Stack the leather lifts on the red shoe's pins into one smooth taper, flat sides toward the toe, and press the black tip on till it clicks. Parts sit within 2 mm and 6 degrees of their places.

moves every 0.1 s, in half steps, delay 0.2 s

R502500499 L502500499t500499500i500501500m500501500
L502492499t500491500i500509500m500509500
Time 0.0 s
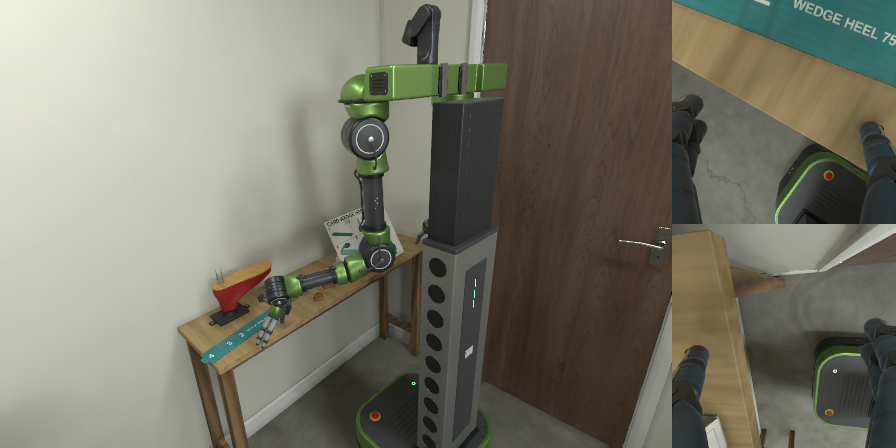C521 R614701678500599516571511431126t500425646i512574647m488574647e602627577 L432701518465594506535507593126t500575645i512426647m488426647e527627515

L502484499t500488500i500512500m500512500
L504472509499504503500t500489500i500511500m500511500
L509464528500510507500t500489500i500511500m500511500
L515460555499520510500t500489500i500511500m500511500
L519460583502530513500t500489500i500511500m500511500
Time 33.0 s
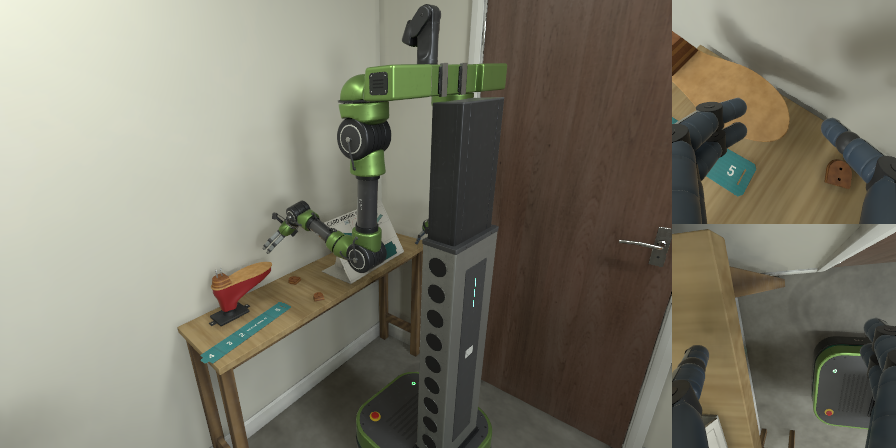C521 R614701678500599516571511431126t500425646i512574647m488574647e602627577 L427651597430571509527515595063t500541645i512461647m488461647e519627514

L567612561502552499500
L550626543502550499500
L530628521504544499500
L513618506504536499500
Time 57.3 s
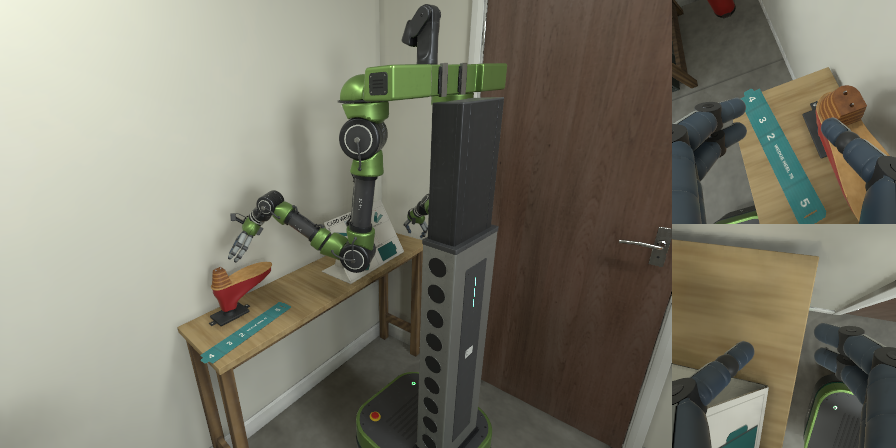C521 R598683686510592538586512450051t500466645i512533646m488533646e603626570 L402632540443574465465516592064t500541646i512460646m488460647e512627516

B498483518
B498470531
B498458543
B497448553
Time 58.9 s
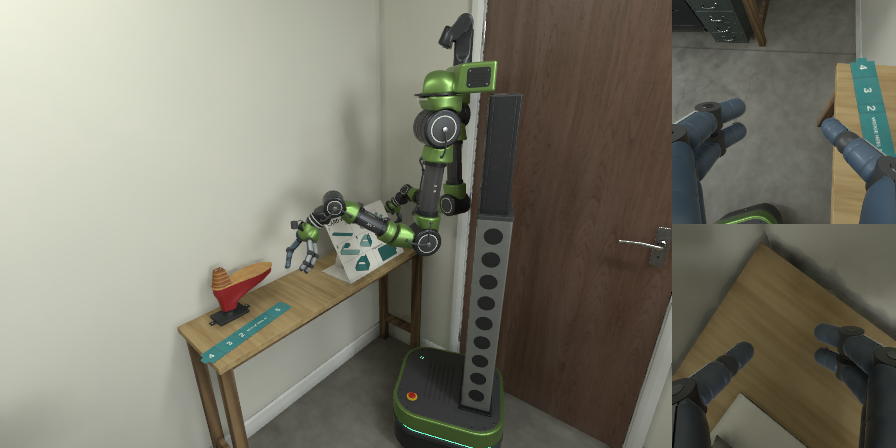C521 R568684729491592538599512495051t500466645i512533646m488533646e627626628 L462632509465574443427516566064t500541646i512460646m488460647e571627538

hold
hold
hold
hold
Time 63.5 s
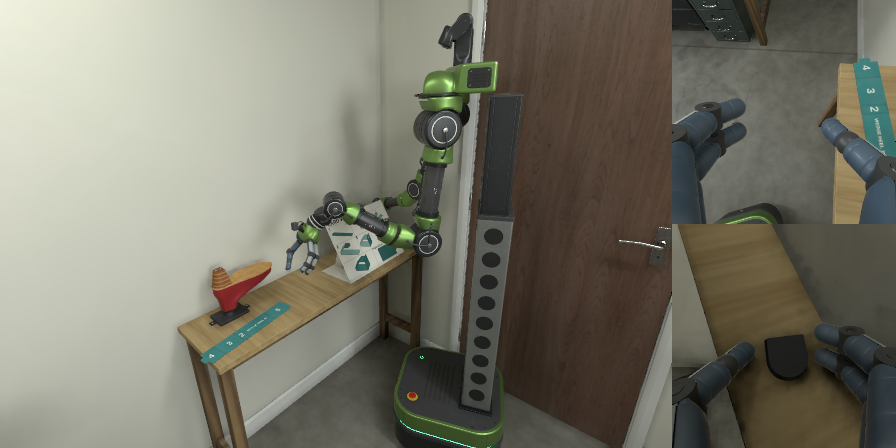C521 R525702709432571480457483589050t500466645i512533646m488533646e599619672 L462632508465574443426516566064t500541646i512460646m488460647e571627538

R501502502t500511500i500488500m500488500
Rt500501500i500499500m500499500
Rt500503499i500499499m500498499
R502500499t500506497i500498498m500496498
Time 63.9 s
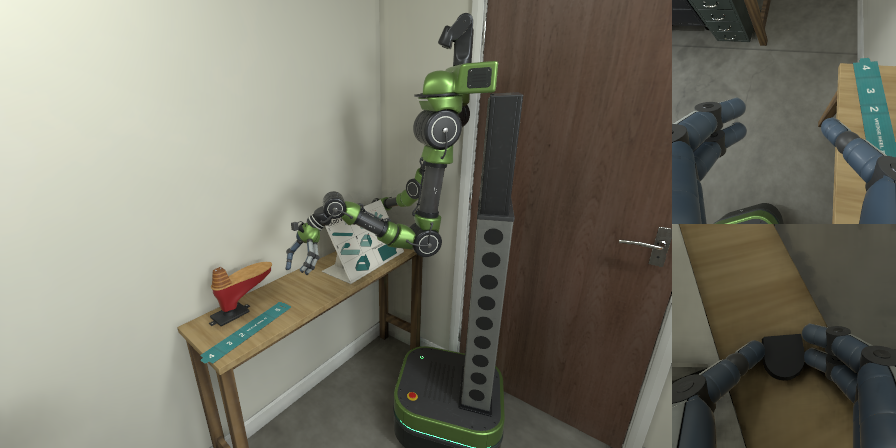C521 R525702709433571479457485589031t500475645i512522646m488524647e598618674 L462632508465574443426516566064t500541646i512460646m488460647e571627538

Rt500507498i500497499m500494499
R502498499t500507498i500496499m500492498
R502496499t500503500i500500501m500495499
R504492502500504500500t500501500i500502501
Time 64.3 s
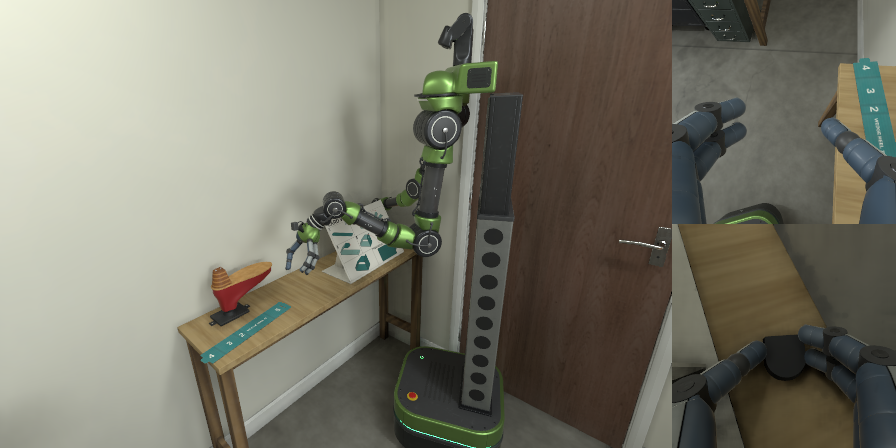C521 R525702709433571479457485589028t500477644i512520645m488524646e598618674 L462632508465574443426516566064t500541646i512460646m488460647e571627538

R509488506500508500500
R518488512500518500500t500504499i500499500m500493499
R529490519500528500500
R540494524500538500500
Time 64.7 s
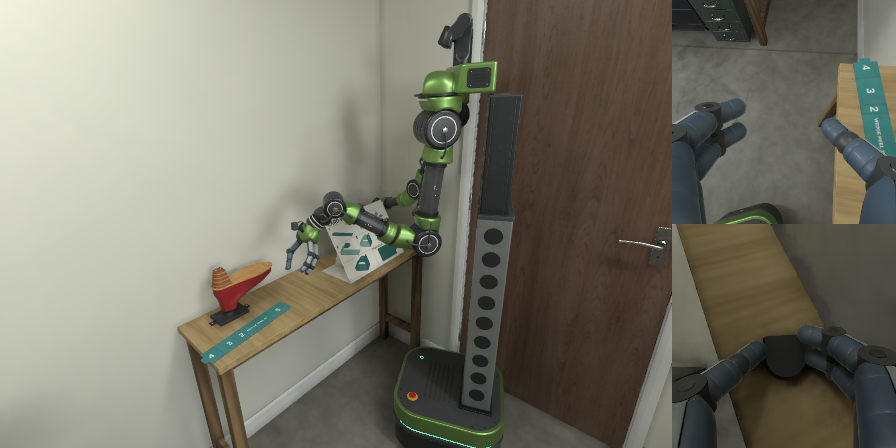C521 R525701709433571480458485590029t500476645i512520646m488524646e599619673 L462632508465574443426516566064t500541646i512460646m488460647e571627538

R550496529501546502500t500505499
R556498530501552502500
R558498529501558502500m500493498
R557498524500560500500
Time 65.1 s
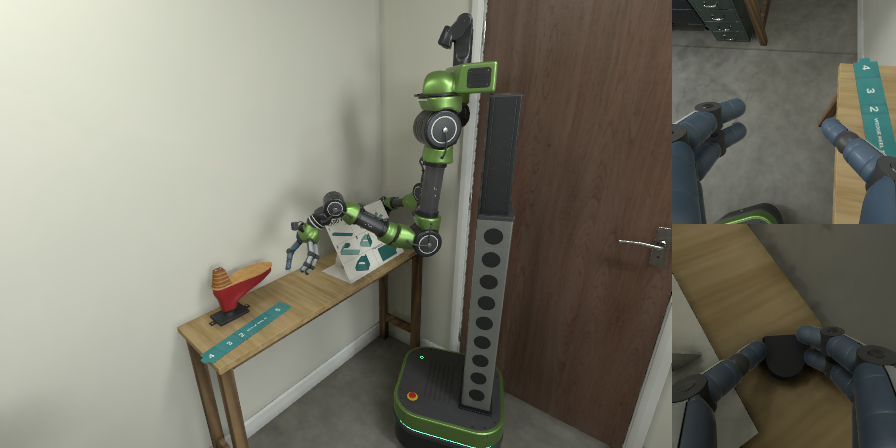C521 R531700713430571494477485596028t500477645i512519646m488524647e606623666 L462632508465574443426516566064t500541646i512460646m488460647e571627538

R558498522500560500500t500505499i500499500m500492498
R561498519500558500500t500506498i500498499m500491497
R563498516501560502500t500505499i500499500m500492498
R562500509501556502500
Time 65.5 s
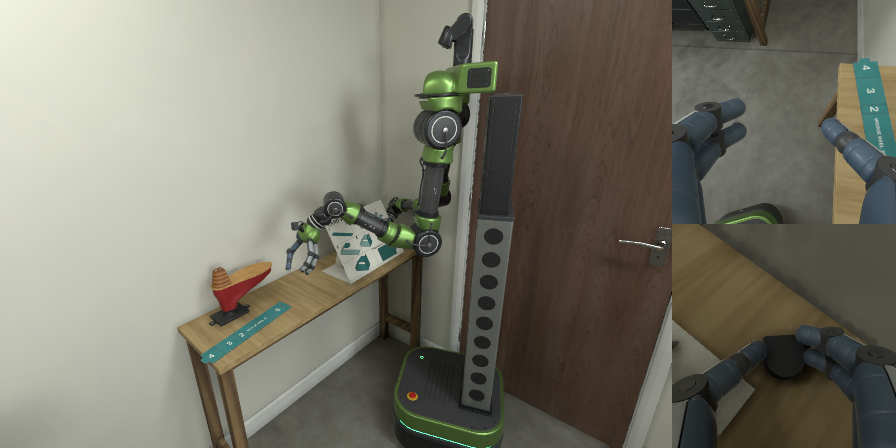C521 R541700718432571518510485598027t500477645i512518646m488524647e615626653 L462632508465574443426516566064t500541646i512460646m488460647e571627538

R560502503501552502500
R552504499500540500500t500504499m500493498
R541508497500530500500
R528510496500518500500
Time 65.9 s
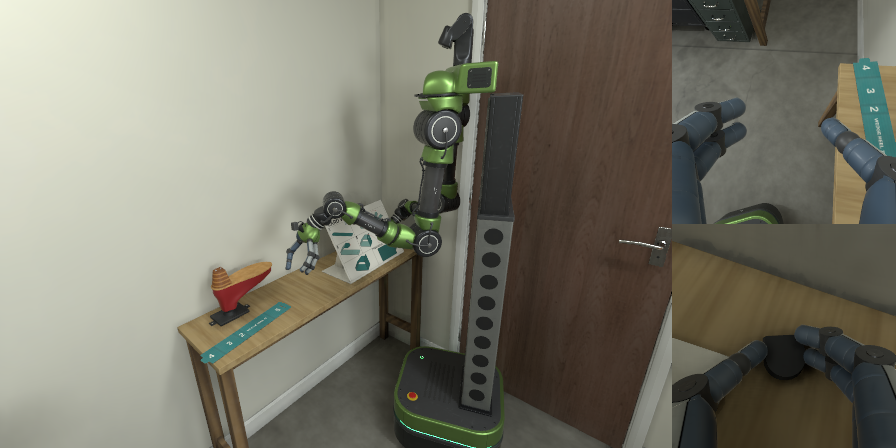C521 R551700721442571539542485590027t500477645i512517646m488524647e621627640 L462632508465574443426516566064t500541646i512460646m488460647e571627538

hold
hold
R503500501
hold
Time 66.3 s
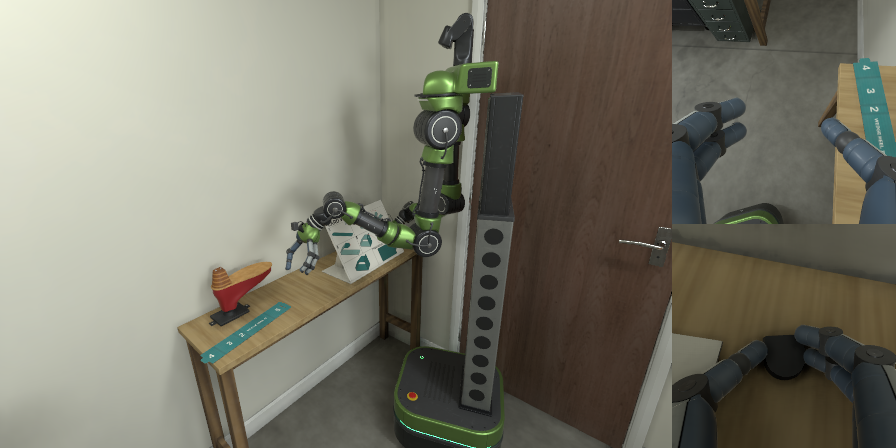C521 R557702720448571547554485583027t500477645i512517646m488524647e623627634 L462632508465574443426516566064t500541646i512460646m488460647e571627538

hold
R502498499t500502499m500496499
R502496499t500501500m500500501
Rt500499500i500502500m500502500
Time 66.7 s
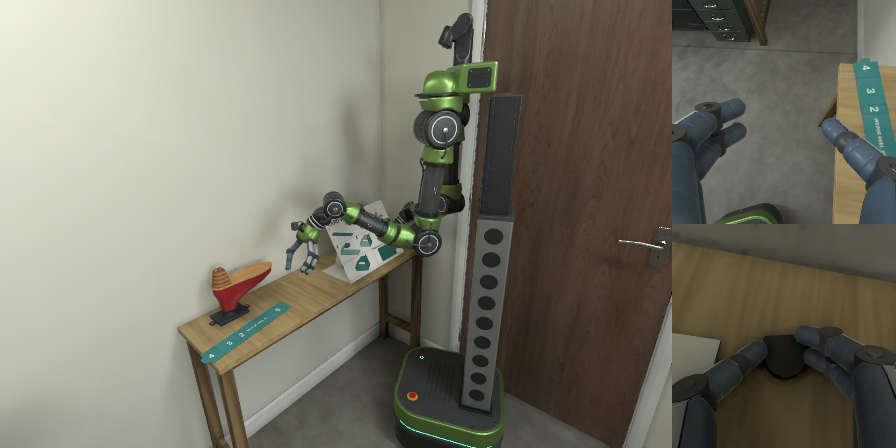C521 R557702720448571547554485583027t500477645i512517646m488524647e623627634 L462632508465574443426516566064t500541646i512460646m488460647e571627538

R501494502t500497500i500503500m500503500
R501490502496500493500t500496500i500505500m500503499
R501486502488500486500t500492500i500511500m500507499
R498486501477502472500t500492500i500512501m500507500
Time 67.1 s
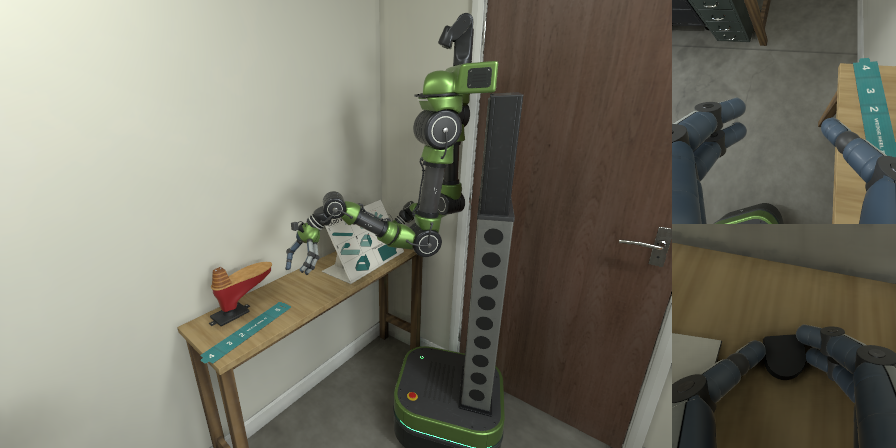C521 R557701720448571547554485583031t500475645i512519646m488526647e623627634 L462632508465574443426516566064t500541646i512460646m488460647e571627538

R497486502465502461500i500510501m500505500
R496490505458502451500i500506501
R496494508452502446500t500498500
R497502507452502446500
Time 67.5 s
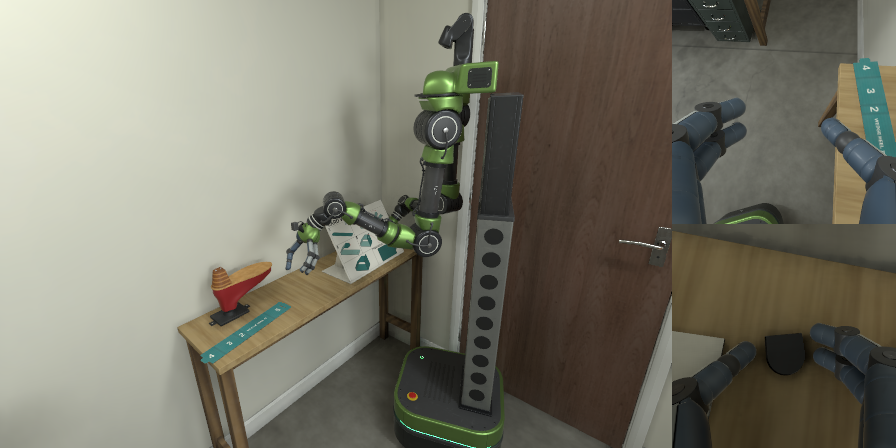C521 R557699720461585535552489585048t500467645i512531646m488533647e622627638 L462632508465574443426516566064t500541646i512460646m488460647e571627538

R497504507456504448500i500501500
R498508504464502457500
R498510501475502469500
R500512500484500484500
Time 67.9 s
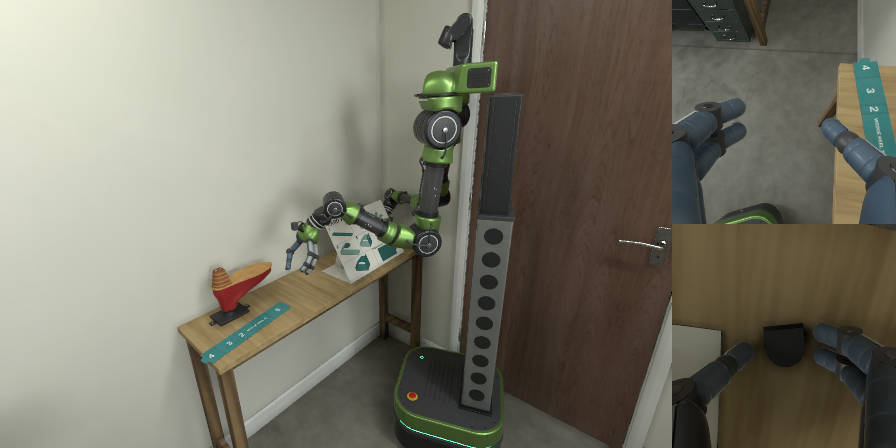C521 R557700721490599510552497586050t500466645i512533647m488533647e613626655 L462632508465574443426516566064t500541646i512460646m488460647e571627538

R502514499493500493500
hold
hold
hold
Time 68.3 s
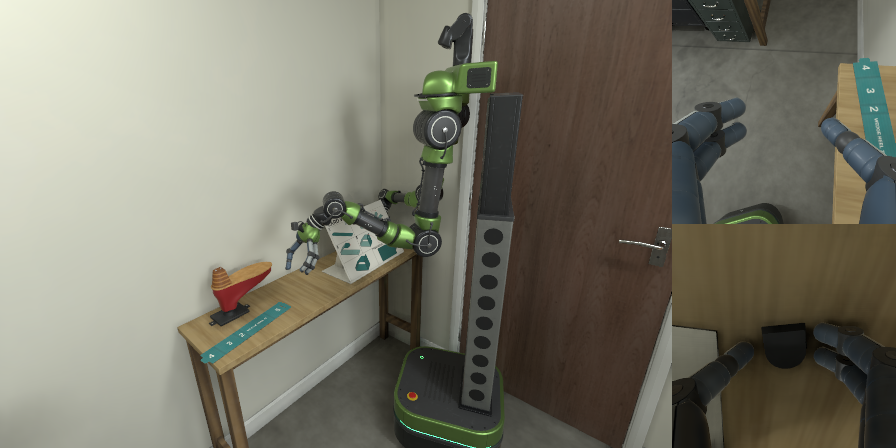C521 R557703721500600500552500586051t500466645i512533647m488533647e608623664 L462632508465574443426516566064t500541646i512460646m488460647e571627538

hold
Rt500504500i500496500m500496500
Rt500512500i500488500m500488500
hold
Rt500512500i500488500m500488500
Rt500510497i500492498m500492498
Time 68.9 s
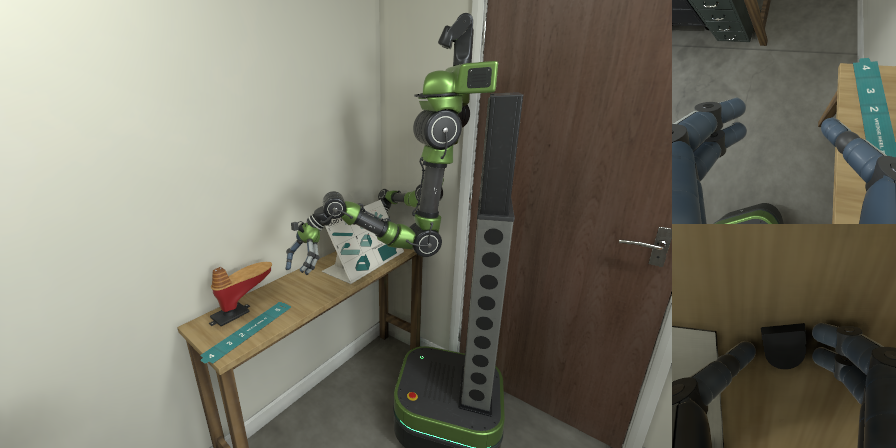C521 R557703721500600501552499586044t500469645i512530647m488530647e607623664 L462632508465574443426516566064t500541646i512460646m488460647e571627538

Rt500520492i500485495m500485495
Rt500528486i500478491m500479491
hold
Rt500527488i500476491m500477491
hold
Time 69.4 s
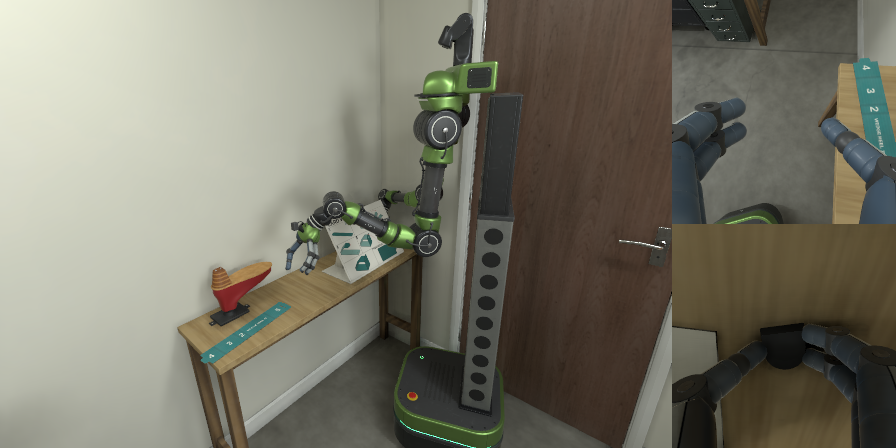C521 R557703721500600500552500586028t500477644i512523646m488522646e607623664 L462632508465574443426516566064t500541646i512460646m488460647e571627538

hold
R502492499
R503480501
R503462508508492502500
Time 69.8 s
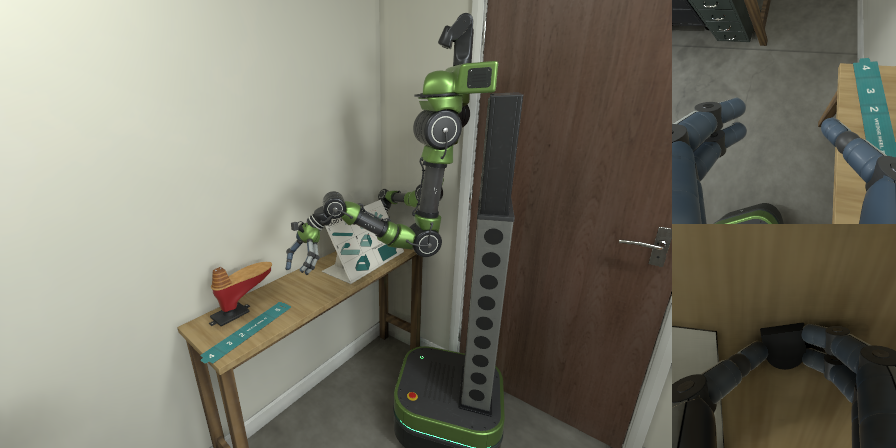C521 R557703721500600501552499586028t500478644i512523646m488522646e607623664 L462632508465574443426516566064t500541646i512460646m488460647e571627538

R507446517518484502500
R511434531530474502500
R514424543542466501500
R516412549552456502500
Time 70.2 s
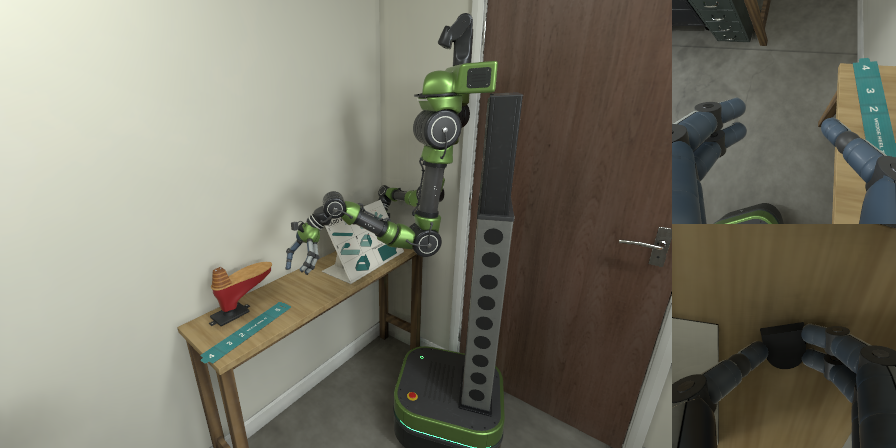C521 R557696723499600507547494588028t500478644i512523646m488522646e609624662 L462632508465574443426516566064t500541646i512460646m488460647e571627538

R518400553559448499500
R519388547562442499500
R520380542563440497500
R521374532560440493500
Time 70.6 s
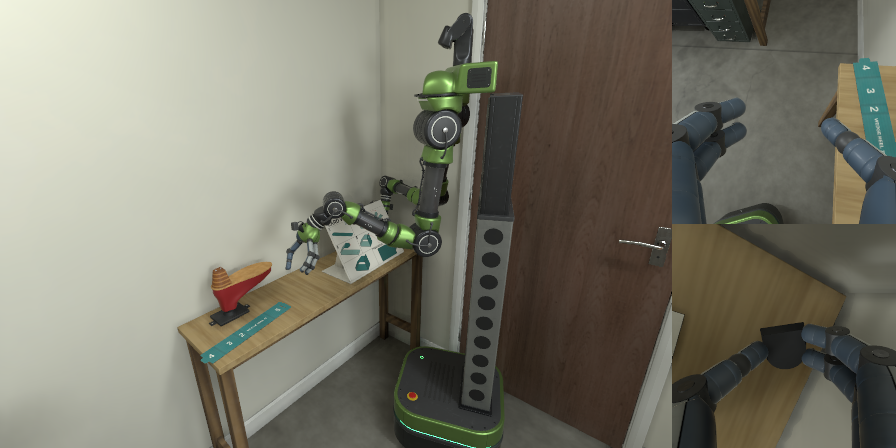C521 R560681732494593535523467591028t500478644i512523646m488522646e612625656 L462632508465574443426516566064t500541646i512460646m488460647e571627538

R518370524557438491500
R515372512554438488500
R511374502550436486500
R504382492547434483500
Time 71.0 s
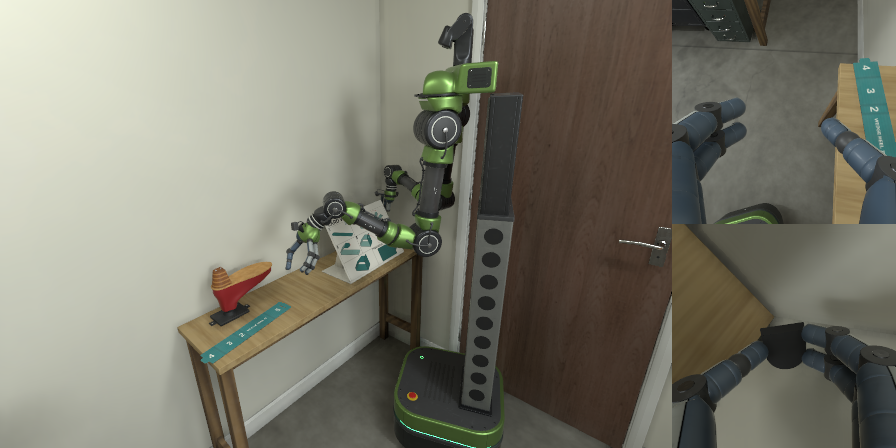C521 R563659739479577561489437577028t500478644i512523646m488522646e616627648 L462632508465574443426516566064t500541646i512460646m488460647e571627538

R499390484544432480500
R491404475542430477500
R483416471538428475500
R473430467533430471500
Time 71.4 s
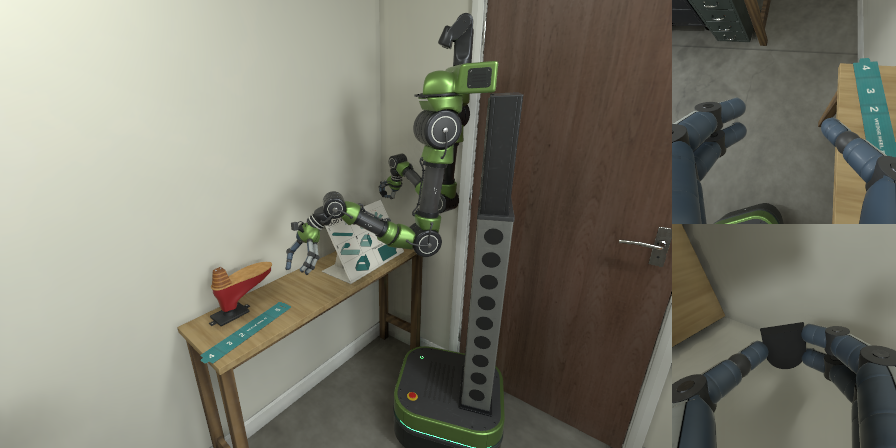C521 R563639737460562568457422546028t500478644i512523646m488522646e620627643 L462632508465574443426516566064t500541646i512460646m488460647e571627538

R466444463530432466500
R457454461529434461500
R453462459529434457500
R451464456528436452500
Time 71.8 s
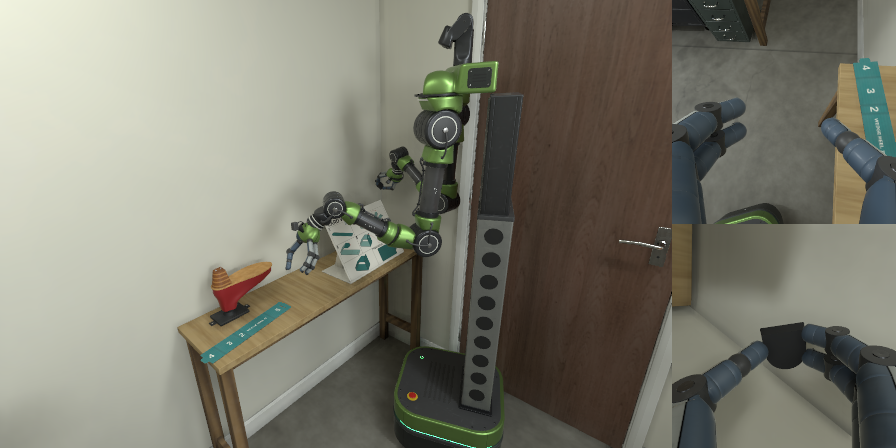C521 R557627732445559559431428508028t500478644i512523646m488522646e620627641 L462632508465574443426516566064t500541646i512460646m488460647e571627538

R452464453529442450500
R460466454528452452500t500525489i500476490
R471468459524464460500
R484478472517480474500
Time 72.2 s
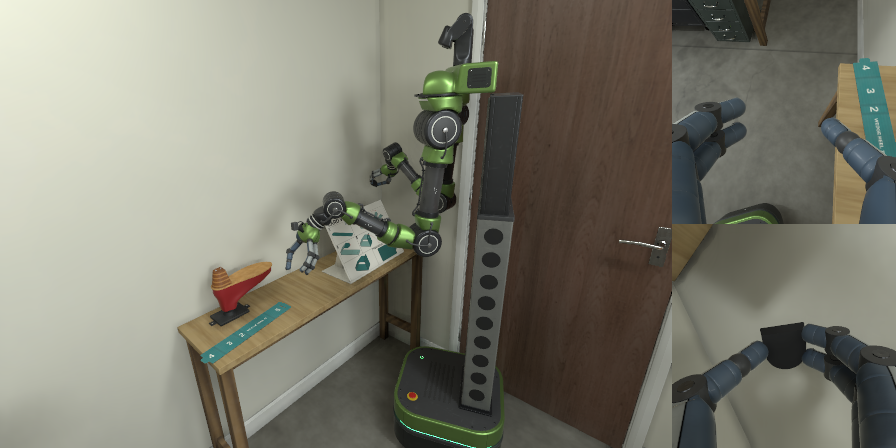C521 R549621724443566548418452469028t500478644i512523646m488522646e617627644 L462632508465574443426516566064t500541646i512460646m488460647e571627538

hold
hold
R502500499500498500500
hold
